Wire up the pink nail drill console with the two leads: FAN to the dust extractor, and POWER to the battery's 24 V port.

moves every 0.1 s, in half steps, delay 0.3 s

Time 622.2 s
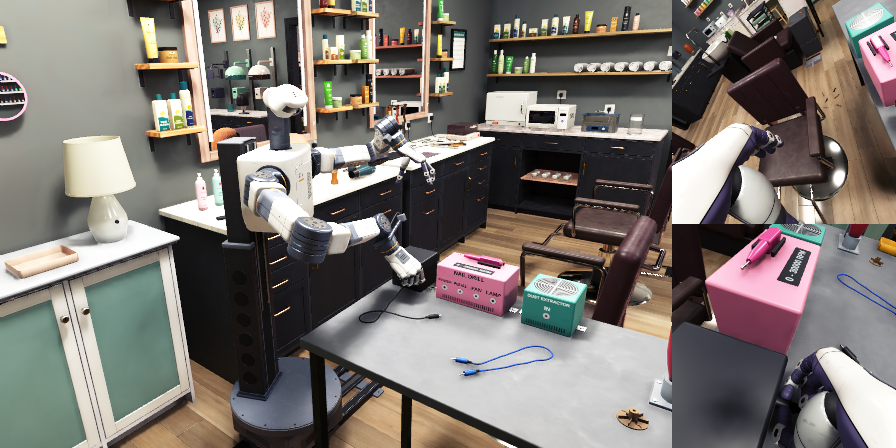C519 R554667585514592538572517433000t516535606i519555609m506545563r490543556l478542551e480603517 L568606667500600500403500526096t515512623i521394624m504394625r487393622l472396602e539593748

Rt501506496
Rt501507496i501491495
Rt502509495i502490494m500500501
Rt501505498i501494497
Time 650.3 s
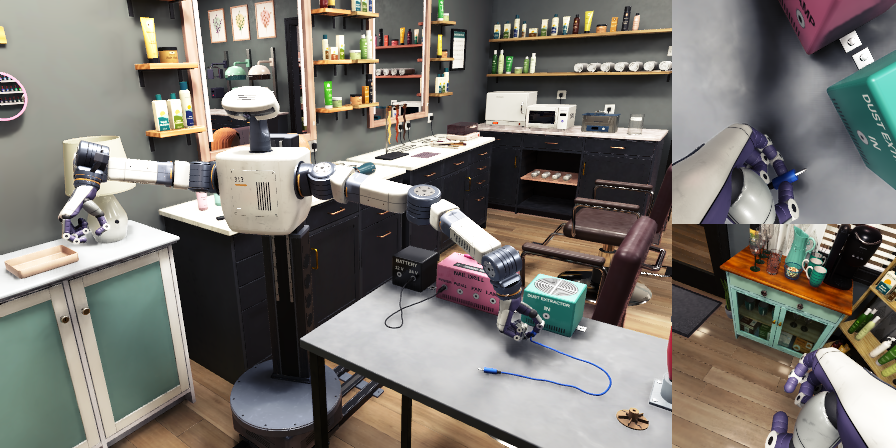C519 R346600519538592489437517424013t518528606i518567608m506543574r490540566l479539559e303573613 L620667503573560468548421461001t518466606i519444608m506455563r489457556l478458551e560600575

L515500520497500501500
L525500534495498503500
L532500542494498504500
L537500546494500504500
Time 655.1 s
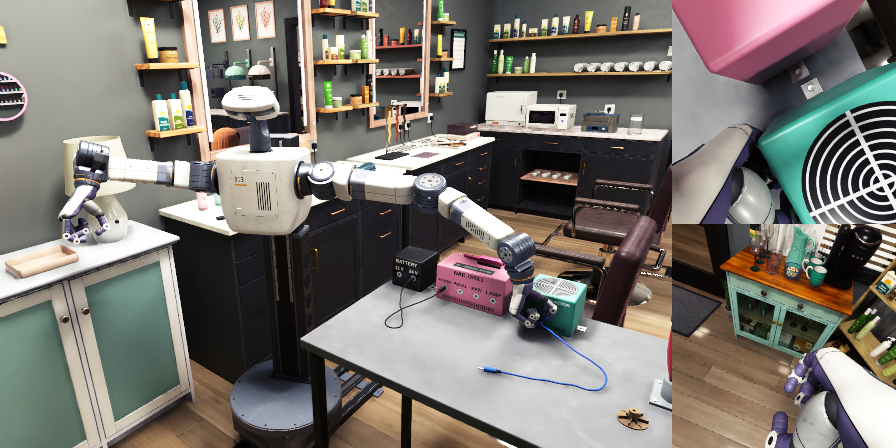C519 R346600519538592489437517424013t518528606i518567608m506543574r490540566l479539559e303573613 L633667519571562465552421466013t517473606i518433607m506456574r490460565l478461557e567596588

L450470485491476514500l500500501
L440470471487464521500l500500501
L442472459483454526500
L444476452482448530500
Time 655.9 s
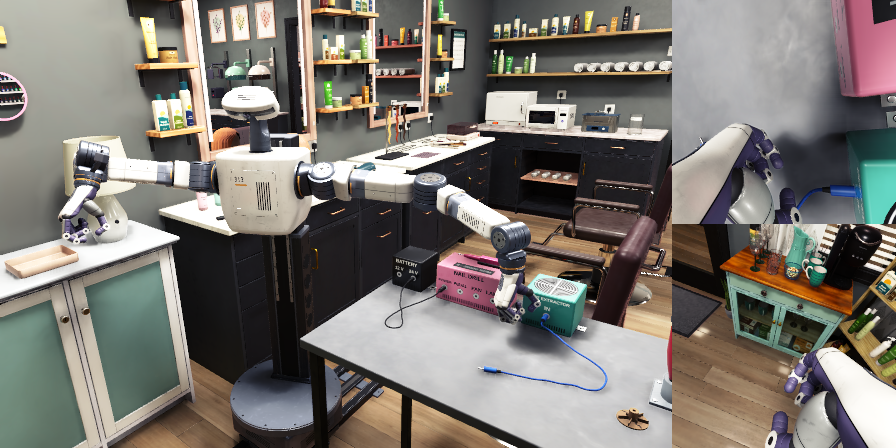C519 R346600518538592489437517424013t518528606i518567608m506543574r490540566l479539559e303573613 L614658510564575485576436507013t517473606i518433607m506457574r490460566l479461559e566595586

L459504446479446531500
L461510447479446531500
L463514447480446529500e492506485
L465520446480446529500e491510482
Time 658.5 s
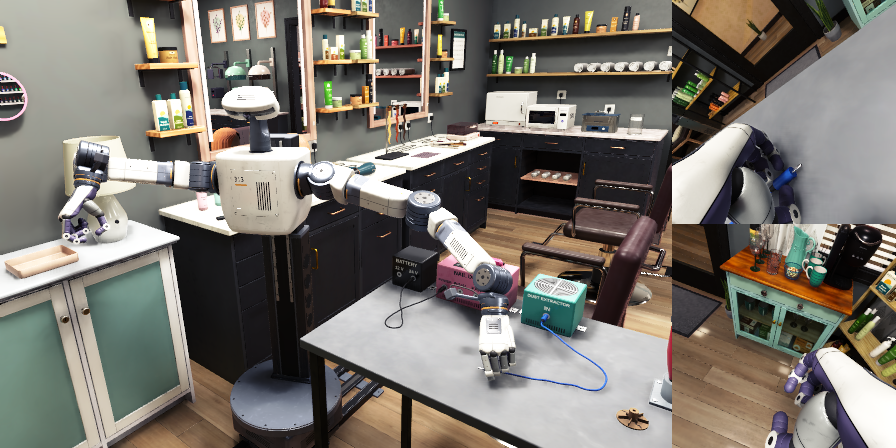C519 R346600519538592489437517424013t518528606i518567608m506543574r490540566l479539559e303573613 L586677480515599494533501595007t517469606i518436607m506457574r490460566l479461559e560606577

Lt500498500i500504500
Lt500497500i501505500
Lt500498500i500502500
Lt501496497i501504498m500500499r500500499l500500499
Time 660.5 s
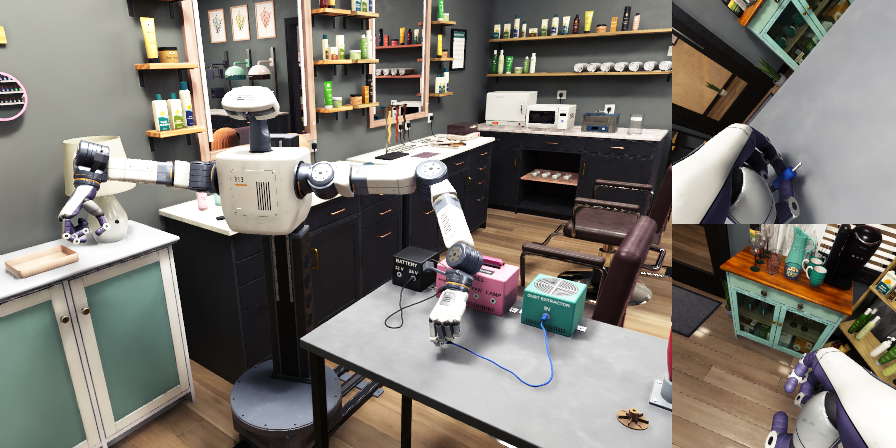C519 R346600519539592489437517424013t518528606i518567608m506543574r490540566l479539559e303573613 L562672505511599489570500571000t519464606i519443608m507456563r490459557l478459551e570588597

Lt500501500i500499500m500500501r500501500
Lt500503501i500497500
Lt500505501i499495500
Lt499508501i498490500m500501505r500500502l500502504
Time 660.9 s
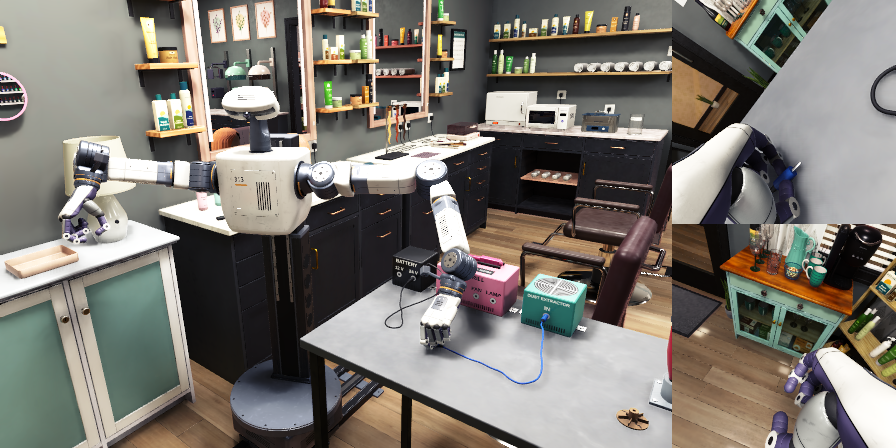C519 R346600519538592489437517424013t518528606i518567608m506543574r490540566l479539559e303573613 L559677508511599488575500566001t519465606i519443608m507455563r490458556l478458551e570587597

Lt499507501i499492500m500502507r500500505l500501503
Lt499503500i499494500m500502508r500501505l501502506
Lt499500499i499497500m500500506
L500500500503500503500r500500502l501501504
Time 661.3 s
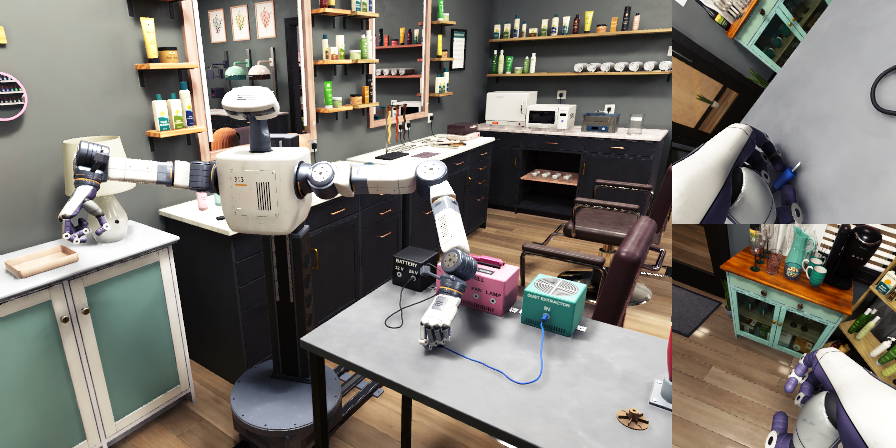C519 R346600519538592489437517424013t518528606i518567608m506543574r490540566l479539559e303573613 L559677508511599488575500566011t519472607i518436607m507456566r490459558l478460553e570588597

L500500500508502509500i500501500m500499502r500500502
L500500500516502516500r500500502l500500502
L501502498523500520500r500500502
L501502498530500525500r500500502
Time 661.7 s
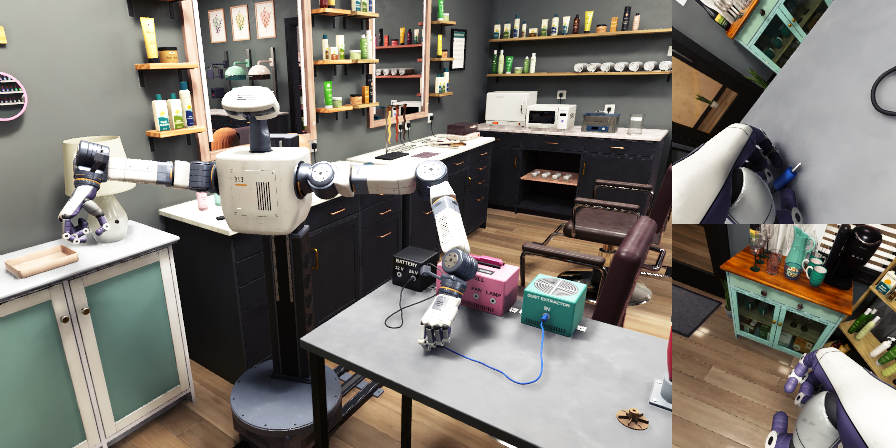C519 R346600519538592489437517424013t518528606i518567608m506543574r490540566l479539559e303573613 L559677508509599490575500566014t518473606i517432607m507457573r490460562l479461558e570588597

L501502498531500527500r500500502
L501502498531500527500m500500501
L501502498528500524500
L500500500521500518500e478528459
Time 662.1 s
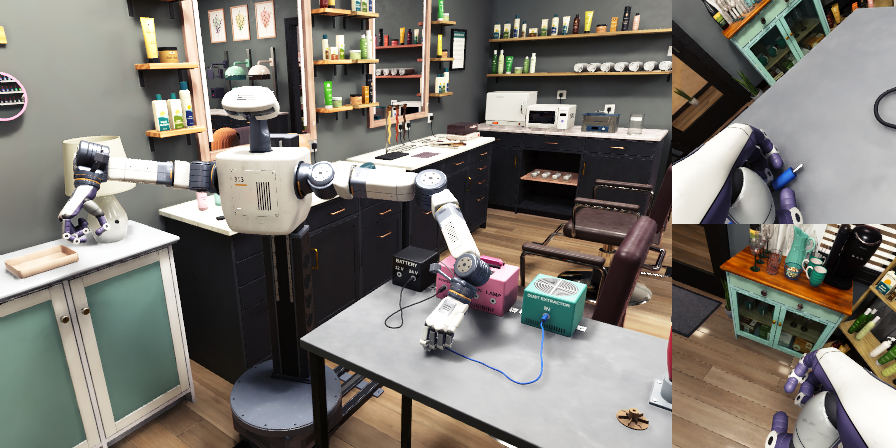C519 R346600519538592489437517424013t518528606i518567608m506543574r490540566l479539559e303573613 L559677509491599510575500566013t518473606i517433607m507456574r490460565l478461559e567596589

L500500500513500511500
Lt500500501
L499502502
L499500502500500500500
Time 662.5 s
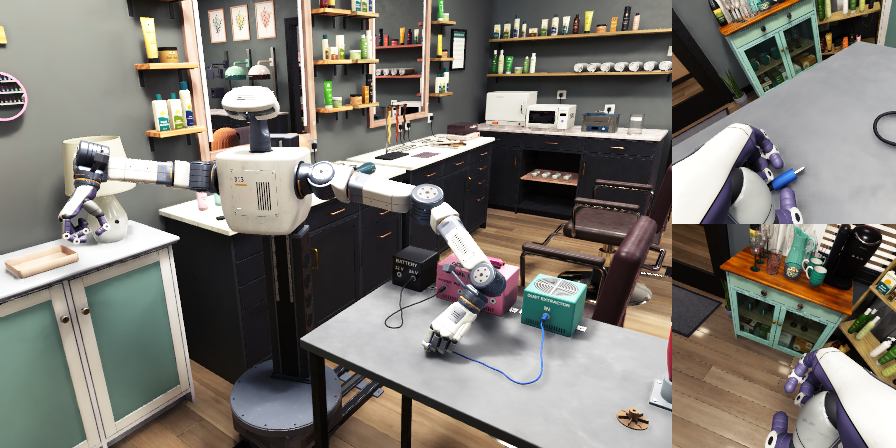C519 R346600518538592489437517424013t518528606i518567608m506543574r490540566l479539559e303573613 L558677509479595524575500566013t518473606i517433607m507456574r490460566l478461559e564603582

hold
hold
L502502501506488506500
L504504501511478510500t500495500i501505500
L502504501508482509500
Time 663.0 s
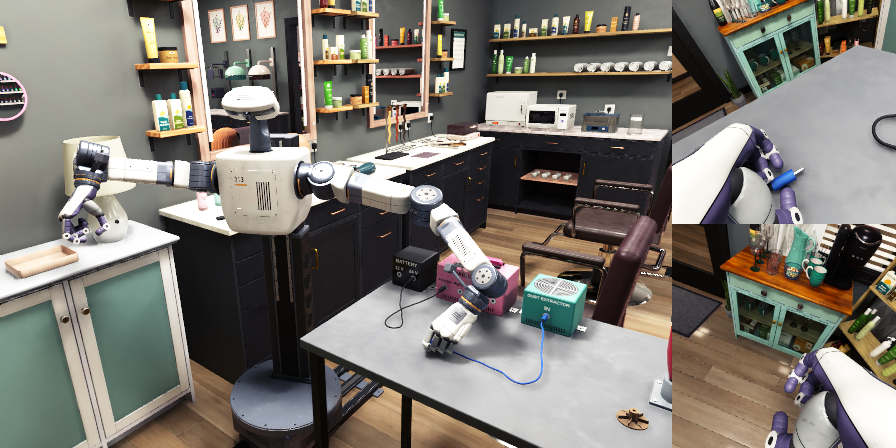C519 R346600519538592489437517424013t518528606i518567608m506543574r490540566l479539559e303573613 L558677509478594525575500566013t517473606i517433607m507456574r490460566l478461559e563603581

L500504500
Li500505500
hold
Lt499498500i500505500
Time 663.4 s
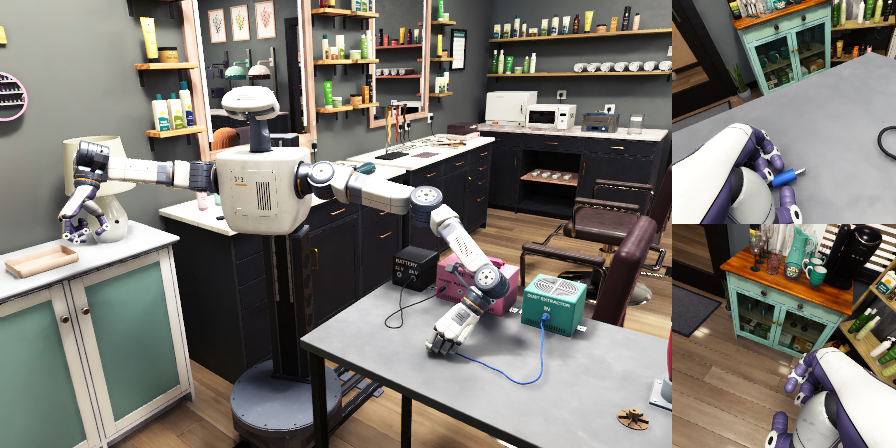C519 R346600519538592489437517424013t518528606i518567608m506543574r490540566l479539559e303573613 L558677510470592527568500574007t518469606i518437607m507456574r490460566l478461559e563604581

Lt499497500i500505500
Li501505500
Lt500499499i500502499
Lt500494497i501506496m500500497r500499498l501500498
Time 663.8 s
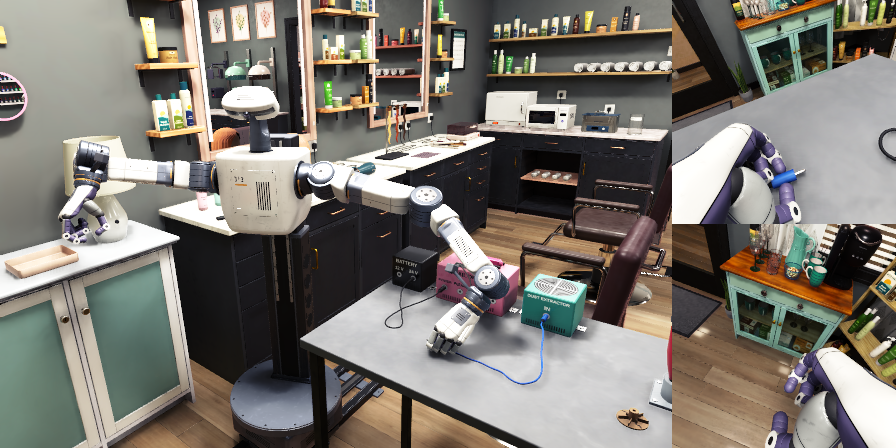C519 R346600519539592489437517424013t518528606i518567608m506543574r490540566l479539559e303573613 L558677510470592527568500574003t518467606i518442608m507456574r490460566l478461559e563604581

Lt501489494i502510493r500500497
Lt501487494i502511493m500500497l501499497
L500500500t501487494i502512493m500500497r500500497
L500488500501502498500t501488495i502511495m500500497r500500497l501500497
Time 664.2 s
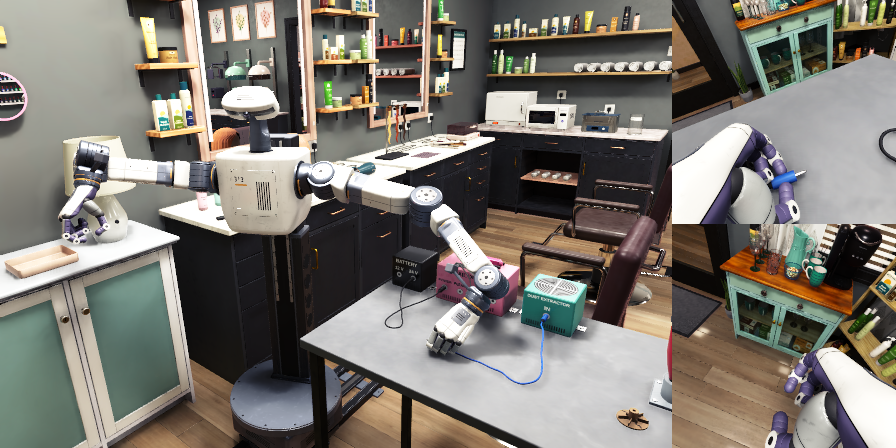C519 R346600519539592489437517424013t518528606i518567608m506543574r490540566l479539559e303573613 L558677509470592527568501574002t518467606i519443607m507456574r490460566l478461559e563604581

L501474503501508496500t501490495i502510495m500500497l500500498
L506458508501520490500t501494497i498506497m500500497r500500497l500500498
L511452516501536484500t502495497m500500497l500500498
L520452523501548477500t502494497m500500497r500499497l500499498
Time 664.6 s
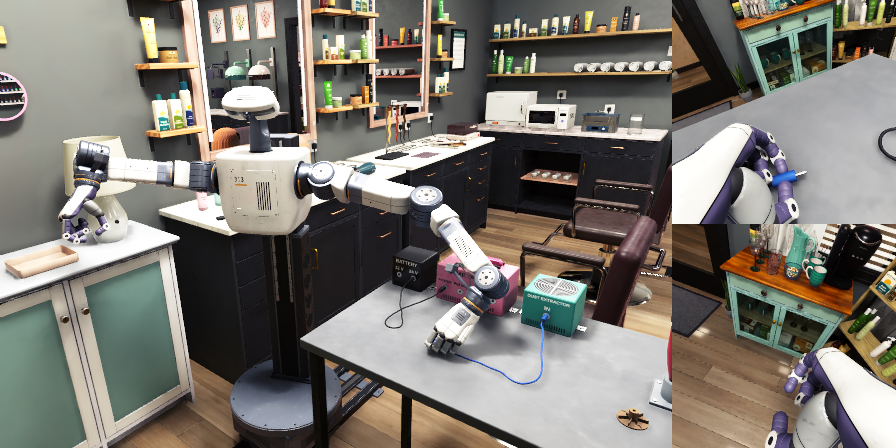C519 R346600519538592489437517424013t518528606i518567608m506543574r490540566l479539559e303573613 L558677510471592527568500573000t517465606i522444607m507456570r490460562l479460556e563603581

L527456532503556473500t502492496i501507496m500500497l500499498
L533464541503558472500t501491495i502509495m500500497r500499498l500499498
L535470546505560472500t501489494i502510494m500499498r500499498
L537478548505558472500t502488494i502511494l500499499
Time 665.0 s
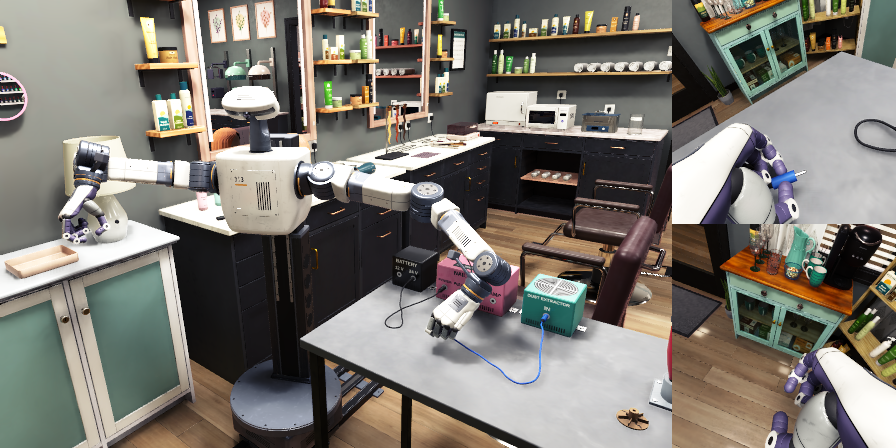C519 R346600519538592489437517424013t518528606i518567608m506543574r490540566l479539559e303573613 L562667514491594533585489552001t518466606i519444608m507456566r490459558l478460553e564599581

L538484549503558473500t502487493i502512493m500499499r500499499
L538492549503558473500t501489494i502511494r499498499
L538502551503558472500t501490495i502509495
L536512550503558472500t501492496i501508495
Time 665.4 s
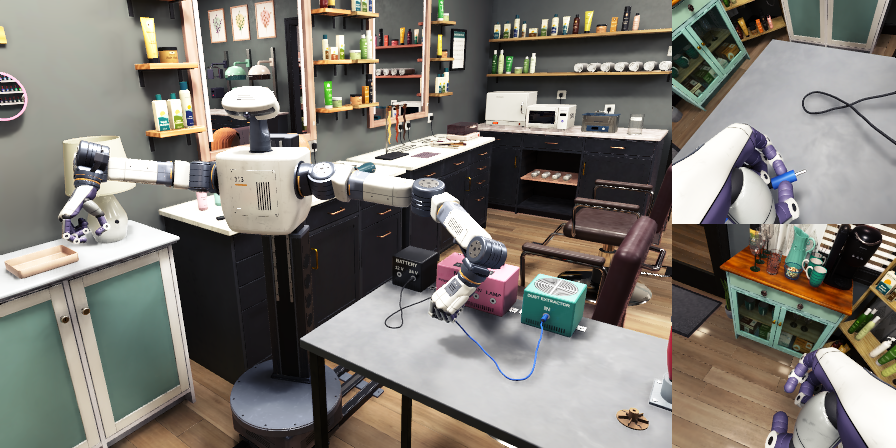C519 R346600519538592489437517424013t518528606i518567608m506543574r490540566l479539559e303573613 L569661522521592533594473518000t518465606i519444607m507455563r490459556l478459551e565597583

L537520548503558473500t501495498i499506497
L532526542504552476500
L527528539503546478500i500505497
L518524527501534484500
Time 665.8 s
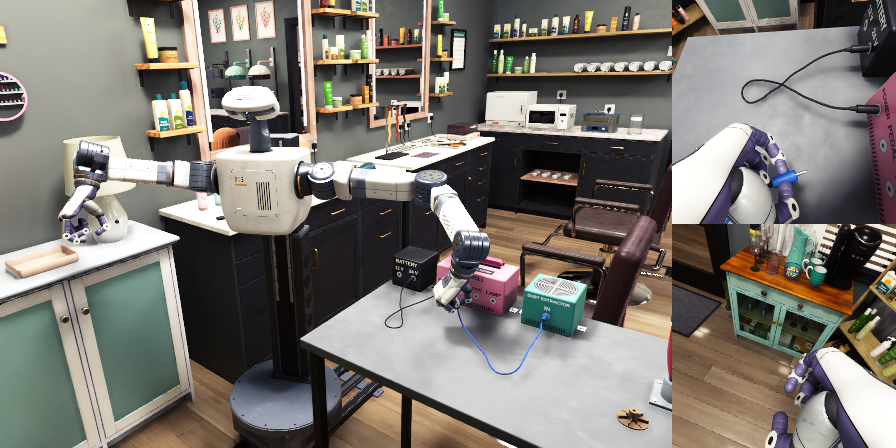C519 R346600519539592489437517424013t518528606i518567608m506543574r490540566l479539559e303573613 L579661531550585519586454479001t518465606i520444608m507455563r490457556l478458551e568592591

L513518519501522490500
L508508509501512496500
L503502503501504498500
L500500500
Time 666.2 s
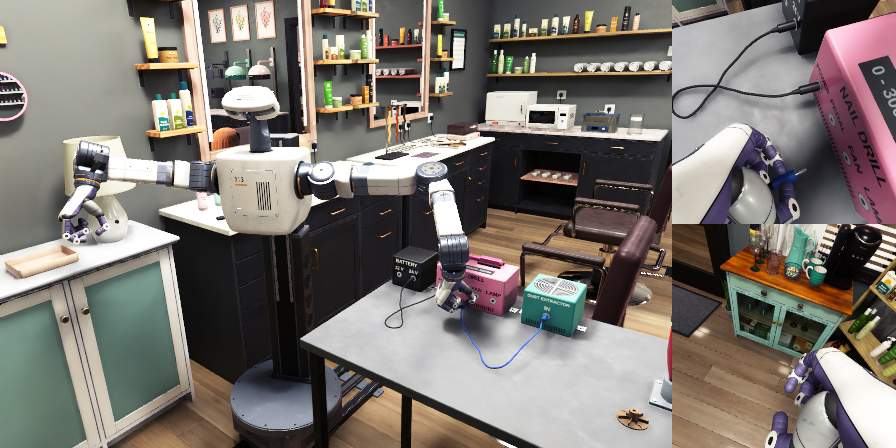C519 R346600519539592489437517424013t518528606i518567608m506543574r490540566l479539559e303573613 L585666538566575501567443452001t519466606i519444608m507455563r490457556l478458551e570588598

hold
hold
hold
L506500508499502502500
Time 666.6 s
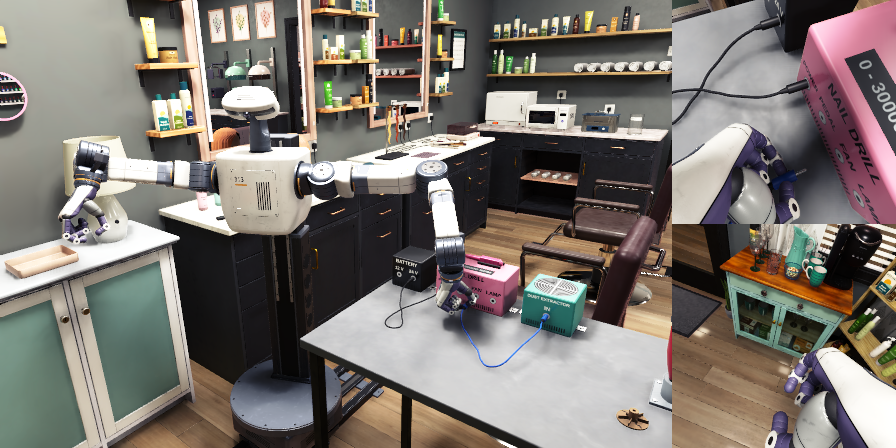C519 R346600519538592489437517424013t518528606i518567608m506543574r490540566l479539559e303573613 L586667540568574498563441449001t519466606i519444608m507455563r490457556l478458551e570588599

L513502517
L523502531497504501500e506486532
L527500539497504501500e506484538
L525500534497504501500
L519500525
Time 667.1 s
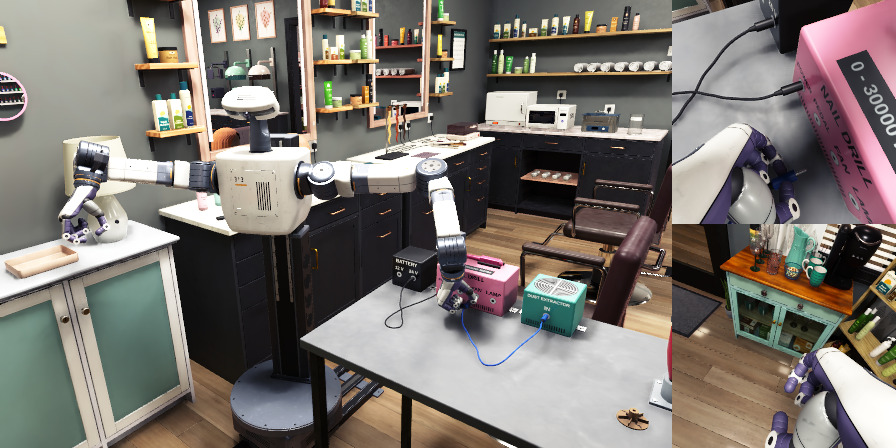C519 R346601518539592489437517424013t518528606i518567608m506543574r490540566l479539559e303573613 L589667543567574496562441448001t519466606i519444608m507455563r490457556l478458551e571586602

L513500517
L509500510
L504500506
hold
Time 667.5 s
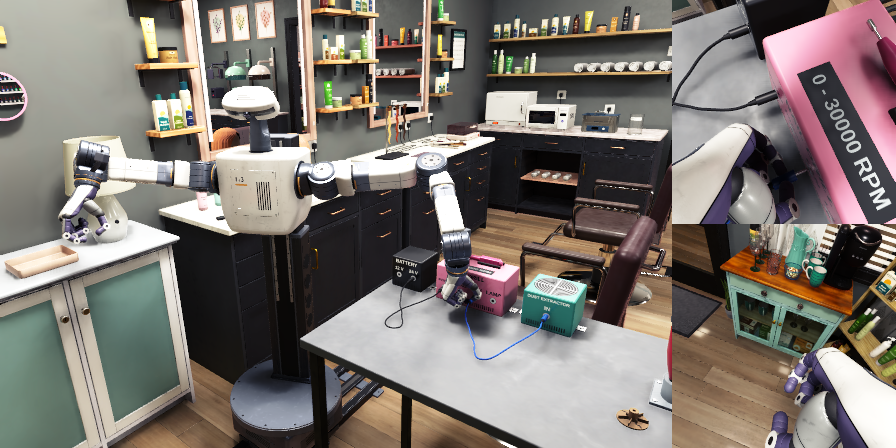C519 R346600519538592489437517424013t518528606i518567608m506543574r490540566l479539559e303573613 L593667548566575494562441448001t519466606i519444608m507455563r490457556l478458551e571584606

hold
hold
L504500506t500493497i501506497
L509500510
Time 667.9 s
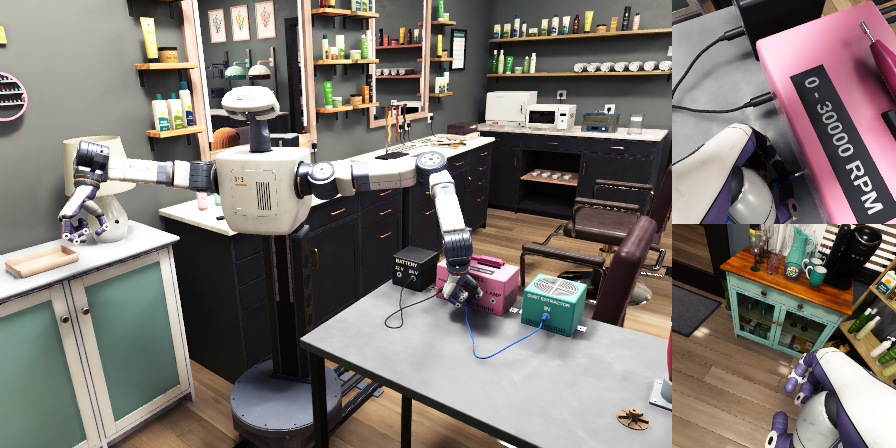C519 R346600519538592489437517424013t518528606i518567608m506543574r490540566l479539559e303573613 L593667549566575494562441448001t518466606i519444608m507455563r490457556l478458551e571583607

L512500515t501492496i501507496
L514500515t502491495i502509495
L516498516t502489494i502510494
L518498516500500500500t503488494i503512493
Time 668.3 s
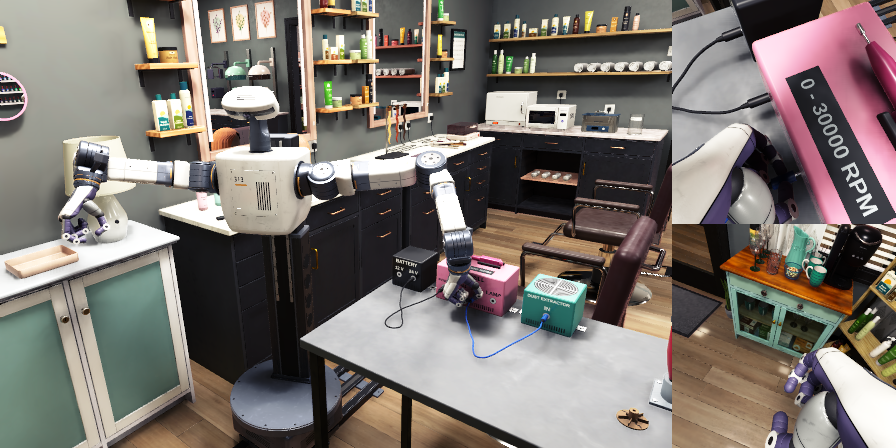C519 R346601518539592489437517424013t518528606i518567608m506543574r490540566l479539559e303573613 L594667550566575494562441448001t517465606i519444608m507455563r490457556l478458551e571582608

L516500516t503486493i503513492
L515500513t503485492i503514491
L513500513
hold
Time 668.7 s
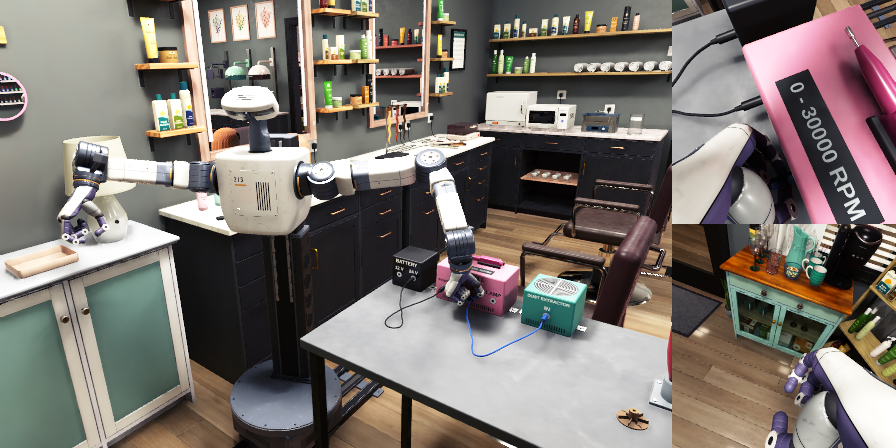C519 R346601518539592489437517425013t518528606i518567608m506543574r490540566l479539559e302573613 L595667551566575494562441448000t517465605i519444608m507455563r490457556l478458551e572581610

hold
L508500509
L504500506
L501500503
L498500499
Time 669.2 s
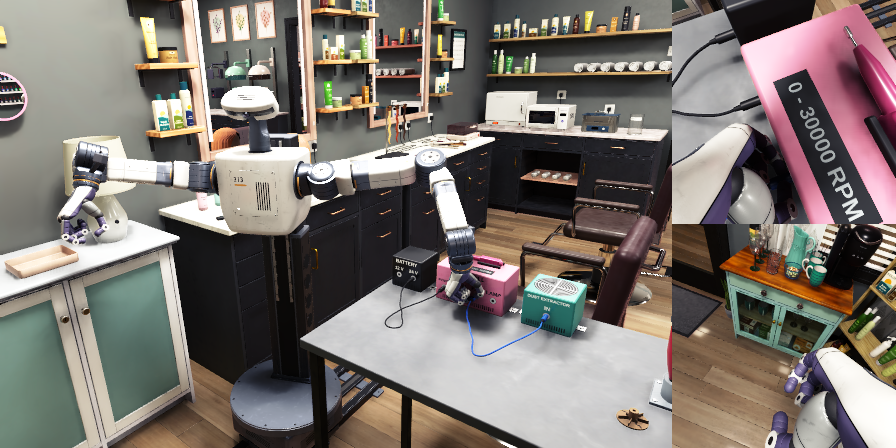C519 R346601518539592489437517424013t518528606i518567608m506543574r490540566l479539559e303573613 L596667551566575494562441448000t517465605i519444608m507455563r490457556l478458551e572581610

L498500499
L498500499
L498500499
hold
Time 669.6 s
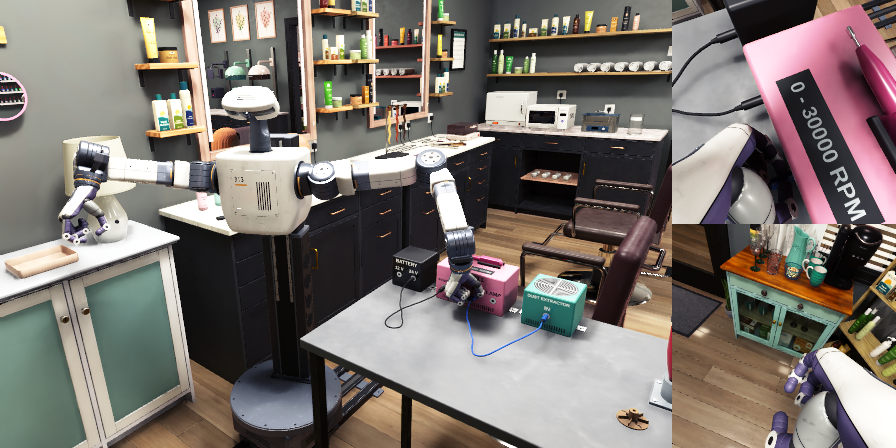C519 R346600518538592489437517424013t518528606i518567608m506543574r490540566l479539559e303573613 L595667551566575494562441448000t518465606i519444608m507455563r490457556l478458551e572582609

Lt502487493i502513492
Lt502491496i502509495
L498500499t501493497i501507496
Li500508495
Lt500494497i499507495
Li500507496
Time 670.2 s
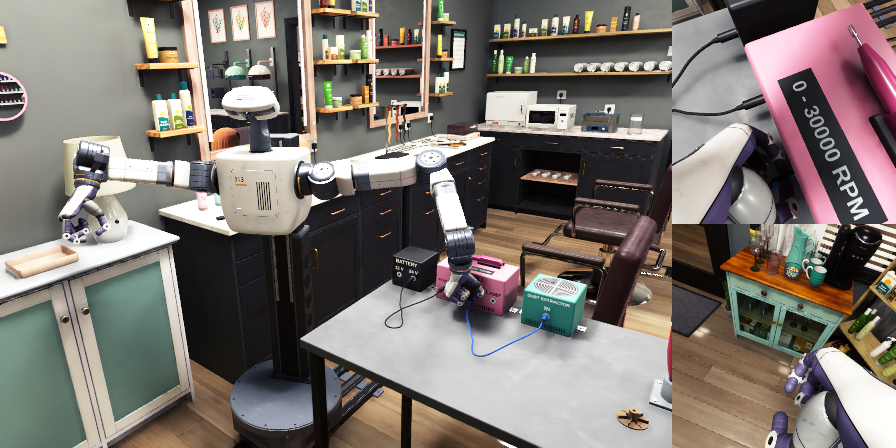C519 R346600518538592489437517424013t518528606i518567608m506543574r490540566l479539559e303573613 L595667551566575494562441448001t519465606i521444608m507455563r490457556l478458551e572582609

hold
Lt501497499i501503499
Lt500500501i500501500
Lt500502500i500498500
Lt500504501i499496499
Lt499507499i499490499m500501503r500501502l500501501
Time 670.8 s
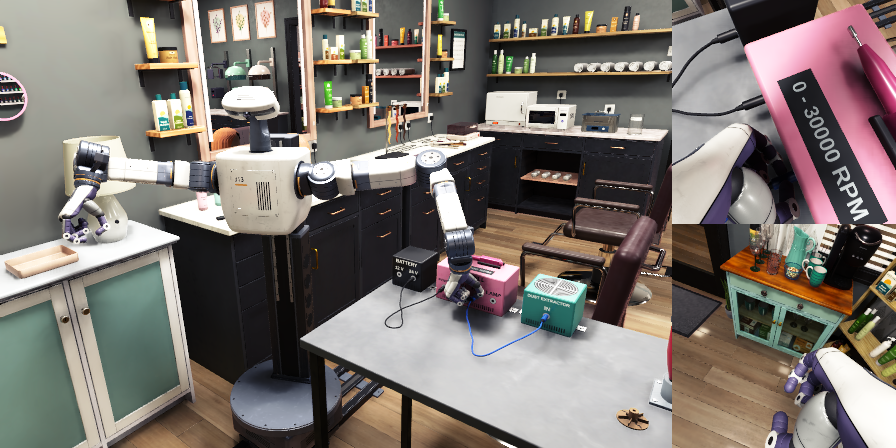C519 R346600519538592489437517424013t518528606i518567608m506543574r490540566l479539559e303573613 L595667551566575494562441448001t519466606i519444608m507455563r490457556l478458551e572582609

Lt499508500m500501507r501504503l500500503
Lt499503499m500502507r500501505l500501503
Lt499500500m500501507r500501504l501502506
Lm500500505r500498505
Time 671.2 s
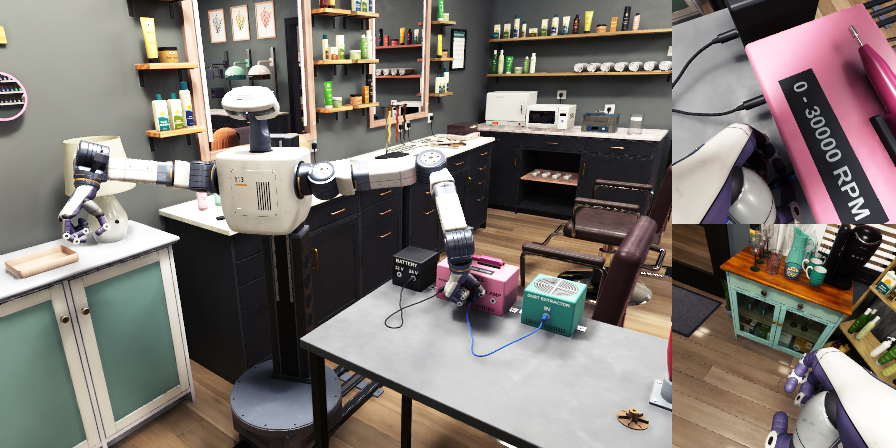C519 R346600519538592489437517424013t518528606i518567608m506543574r490540566l479539559e303573613 L595667551566575494562441448008t519470607i518439607m507455563r490457556l478458551e572582609

Lr500501505l500500503
Lm499499502r500501504l500500502
hold
L496494501
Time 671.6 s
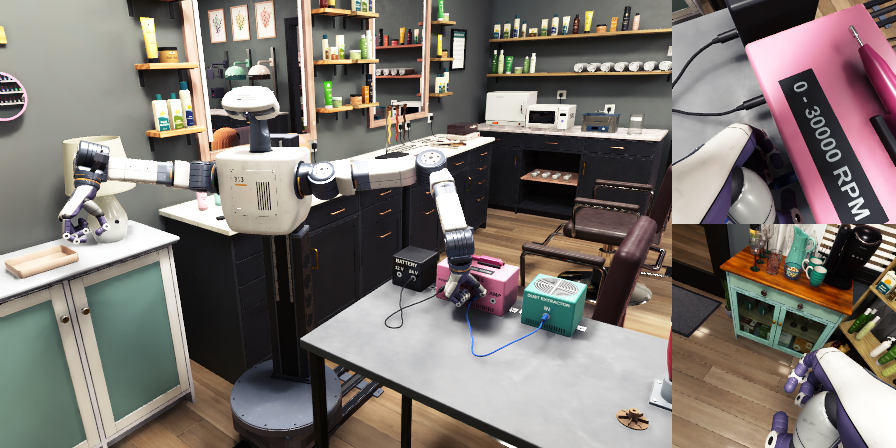C519 R346600519538592489437517424013t518528606i518567608m506543574r490540566l479539559e303573613 L595667551566575494562441448013t517473606i517433607m507457572r490459562l478461557e572582609

L491486503m500500501r500500501l501500501
L481472500t499505500i499495500
L474458489
L472450465t499510501i499490500
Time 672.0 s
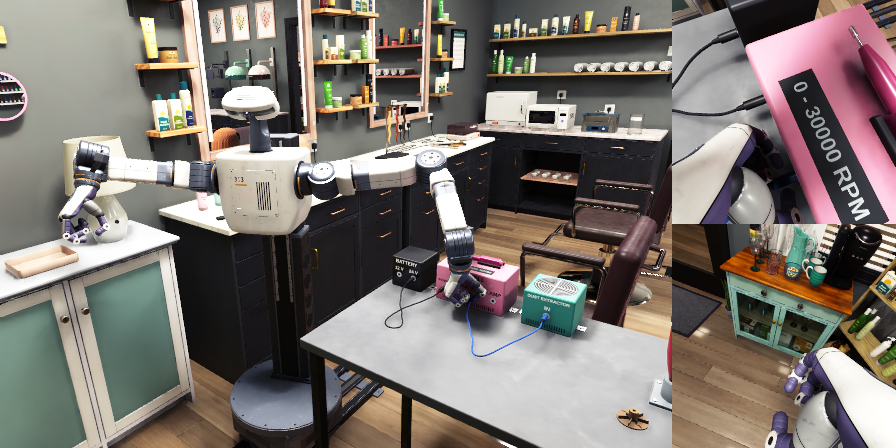C519 R346600519538592489437517424013t518528606i518567608m506543574r490540566l479539559e303573613 L595667551566575494562441448013t517473606i518433607m506456574r490460565l478461559e572582609

L477450437t499508501i499492500
L483454425t499509504i499491505
L488460429
L491468444i499497503
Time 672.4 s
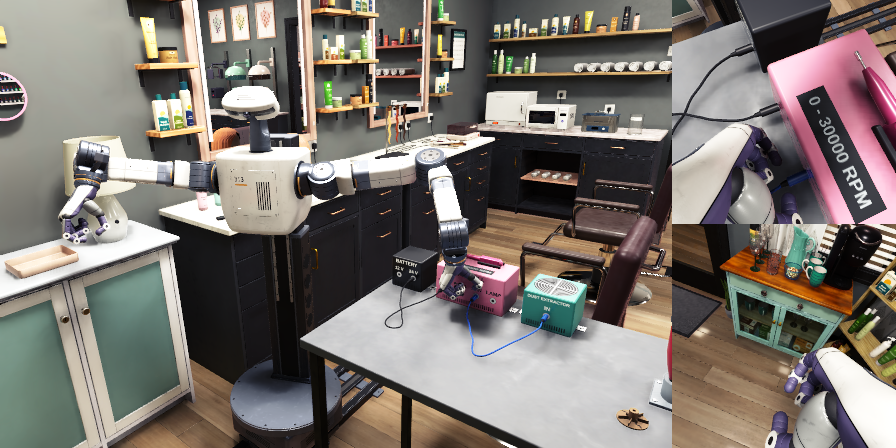C519 R346600519538592489437517424013t518528606i518567608m506543574r490540566l479539559e303573613 L589658547566575494562441448025t516481607i516426607m506456574r490460566l479461559e571582607

L492476461
L495484477
hold
hold
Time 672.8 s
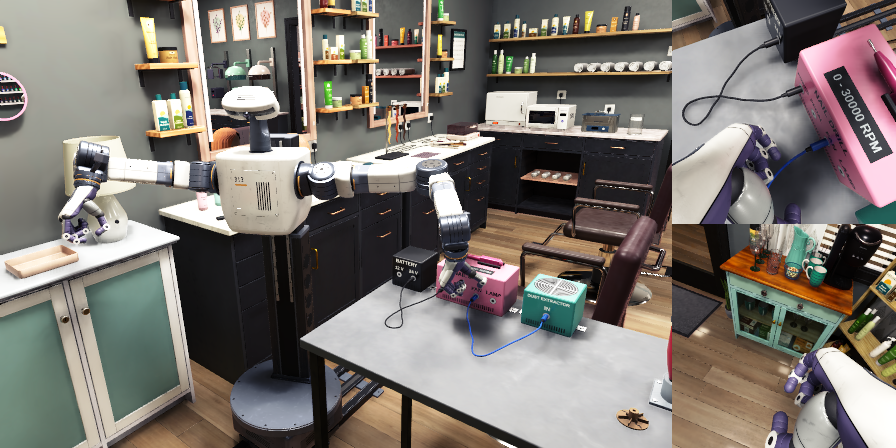C519 R346601518538592489437517424013t518528606i518567608m506543574r490540566l479539559e303573613 L587651534566575494562441448035t515487610i515419612m506456574r490460566l479461559e570587599

hold
hold
hold
hold
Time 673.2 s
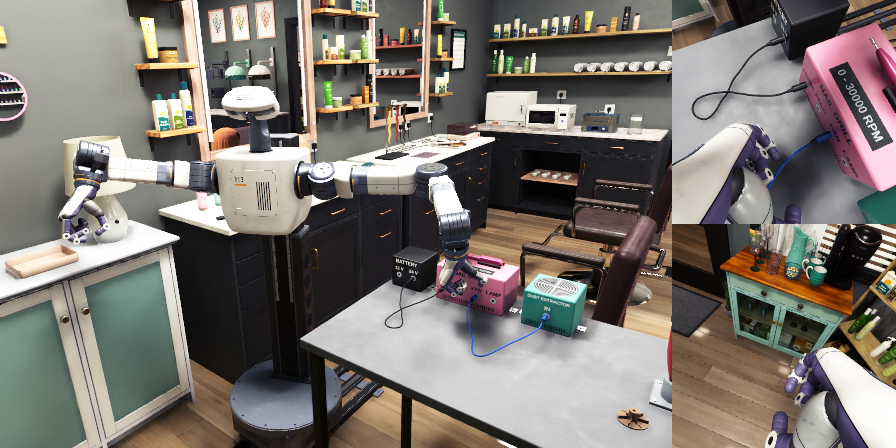C519 R346600519538592489437517424013t518528606i518567608m506543574r490540566l479539559e303573613 L586648531566575494562441448035t515488611i515419612m506456574r490460566l479461559e570588597

hold
hold
hold
hold
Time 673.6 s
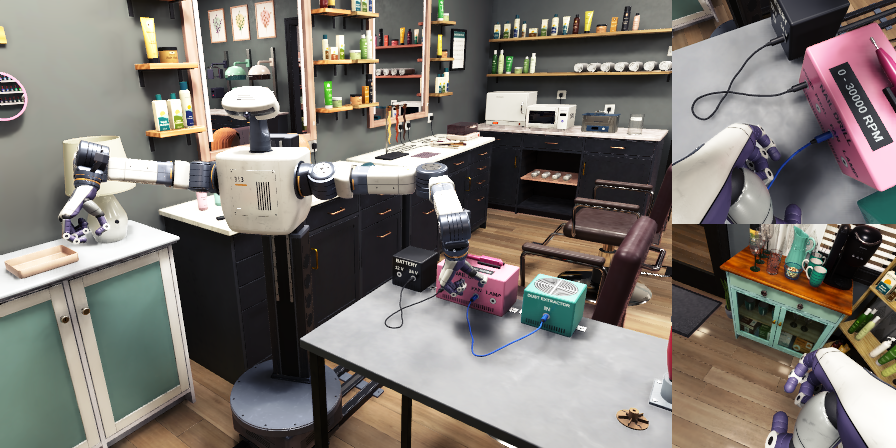C519 R346600519538592489437517424013t518528606i518567608m506543574r490540566l479539559e303573613 L586649531566575494562441448035t515488611i515419612m506456574r490460566l479461559e570588597

hold
hold
hold
hold
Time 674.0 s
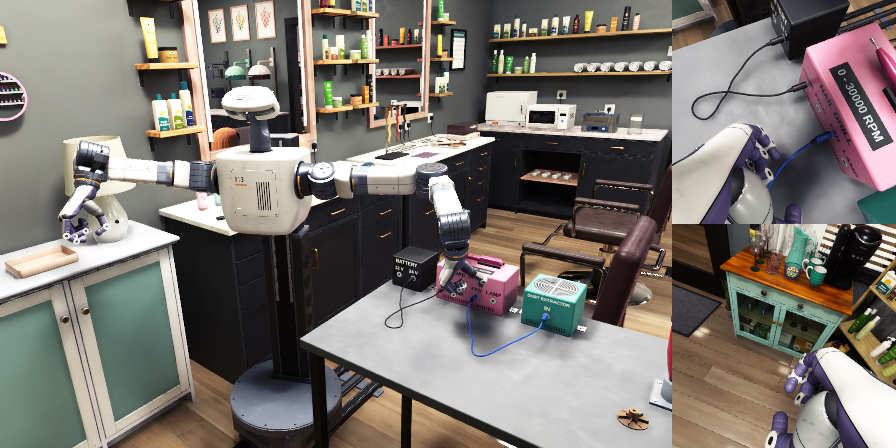C519 R346600519538592489437517424013t518528606i518567608m506543574r490540566l479539559e303573613 L586649531566575494562441448035t515488611i515419612m506456574r490460566l479461559e570588597

done
